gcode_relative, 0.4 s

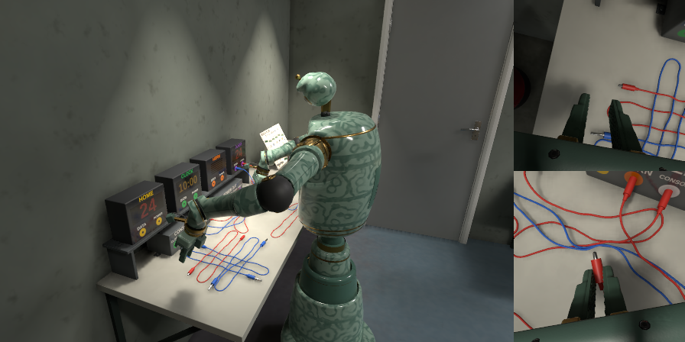R 426 -95 107, 30 22 -93, 58 -81 -1, 11. L 412 509 137, 38 -1 -92, 0 -100 1, 25. Base. Camera -158 1192 753, 38 -86 -34, -92 -39 -2

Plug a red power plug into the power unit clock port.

T1 G91 G1 X57.4 Y-69.6 Z-22.7 A-0.5 B-0.1 C-23.3 S0.0
